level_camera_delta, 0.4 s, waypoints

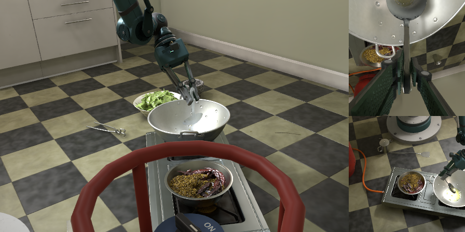R 33 507 1215, 38 77 -51, 91 -23 33, 16. Camera 865, -3 43 90, 100 6 0

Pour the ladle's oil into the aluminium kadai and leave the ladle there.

R488506520485500491485
